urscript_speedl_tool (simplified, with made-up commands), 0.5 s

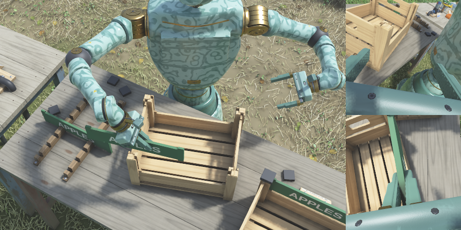R -102 1236 737, 59 79 -15, -27 2 -96, 9. L 382 1323 1017, -95 31 -6, -9 -11 99, 110. Base. Camera 1553, -1 82 57, 100 2 0

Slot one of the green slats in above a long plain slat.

right: speedl(in_tool([0.184, -0.021, 0.154, 0.05, 0.00, -0.09]), a=5)
right: rq_move(255)
left: speedl(in_tool([0.000, 0.000, 0.000, 0.00, 0.00, 0.00]), a=5)
left: rq_move(0)
set_base([0.000, 0.000, 0.000])
